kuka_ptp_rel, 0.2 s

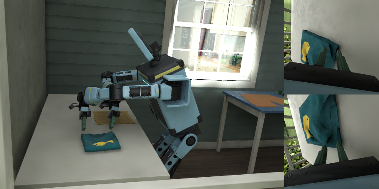R joints 107 22 -105 118 49 -42 108, 397 83 854, 18 64 -75, 12 -77 -63, 29. L joints 113 -6 -113 53 79 -104 -118, 575 91 854, 2 64 -77, 7 -77 -64, 29. Torso joints 410. Base. Camera 659 1689 1514, -26 -93 -26, -97 25 8

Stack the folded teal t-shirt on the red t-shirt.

R: PTP_REL {A1 4.63, A2 -2.05, A3 -1.00, A4 -0.09, A5 6.14, A6 -3.97, A7 -0.42}
R: GRIP(31.5)
L: PTP_REL {A1 1.11, A2 2.80, A3 2.99, A4 3.37, A5 1.85, A6 1.41, A7 0.58}
L: GRIP(31.9)
SET_torso({t1 1.0})
